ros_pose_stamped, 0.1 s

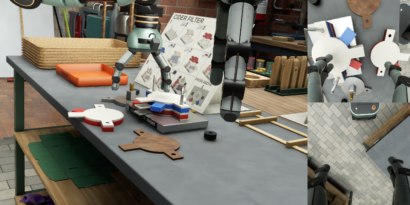R 598 -108 231, 0 0 -100, 0 100 0, 126, tips 0 -75 146, 12 74 147, -12 74 147. L 414 436 95, 0 0 -100, -90 -44 0, 117, tips 0 68 145, 12 -66 147, -12 -66 147. Base. Camera 572 -516 317, -12 96 -27, 99 15 9
right_pose: {position: {x: 0.5984, y: -0.1080, z: 0.2306}, orientation: {x: 0.000, y: -1.000, z: 0.001, w: 0.001}}
right_gripper: {position: 0.1261}
right_thumb: {thumb_x: 0.0000, thumb_y: -0.0749, thumb_z: 0.1456}
right_index: {index_x: 0.0115, index_y: 0.0737, index_z: 0.1467}
right_middle: {middle_x: -0.0115, middle_y: 0.0737, middle_z: 0.1467}
left_pose: {position: {x: 0.4142, y: 0.4360, z: 0.0945}, orientation: {x: 0.849, y: -0.528, z: -0.001, w: 0.002}}
left_gripper: {position: 0.1166}
left_thumb: {thumb_x: 0.0000, thumb_y: 0.0677, thumb_z: 0.1455}
left_index: {index_x: 0.0115, index_y: -0.0659, index_z: 0.1470}
left_middle: {middle_x: -0.0115, middle_y: -0.0660, middle_z: 0.1469}
base: {forward: 0.0000, left: 0.0000, turn_left: 0.000}

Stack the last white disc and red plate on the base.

right_pose: {position: {x: 0.5989, y: -0.1080, z: 0.2304}, orientation: {x: 0.000, y: -1.000, z: 0.000, w: 0.001}}
right_index: {index_x: 0.0115, index_y: 0.0736, index_z: 0.1468}
right_middle: {middle_x: -0.0115, middle_y: 0.0736, middle_z: 0.1468}
left_pose: {position: {x: 0.3733, y: 0.4175, z: 0.0883}, orientation: {x: 0.934, y: -0.357, z: 0.000, w: 0.002}}
left_gripper: {position: 0.1168}
left_thumb: {thumb_x: 0.0000, thumb_y: 0.0682, thumb_z: 0.1456}
left_middle: {middle_x: -0.0115, middle_y: -0.0657, middle_z: 0.1470}
base: {forward: -0.0002, left: 0.0001, turn_left: 0.000}
